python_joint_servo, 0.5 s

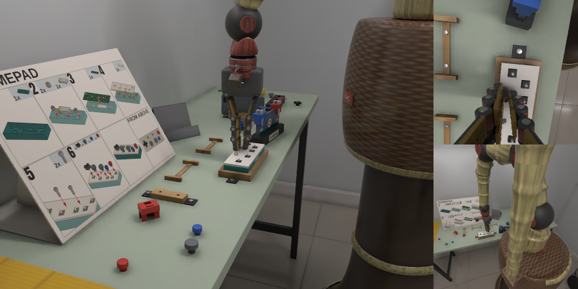R joints -5 26 53 91 -1 11 112, 472 35 52, -1 -1 -100, -96 28 0, 8. Torso joints 394. Base. Camera 587 939 382, -6 -94 -35, -100 6 0
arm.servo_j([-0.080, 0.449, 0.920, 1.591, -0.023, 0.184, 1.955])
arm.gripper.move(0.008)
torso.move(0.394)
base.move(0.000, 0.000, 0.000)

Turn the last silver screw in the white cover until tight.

arm.servo_j([-0.084, 0.445, 0.923, 1.601, 0.019, 0.172, 2.941])
arm.gripper.move(0.013)
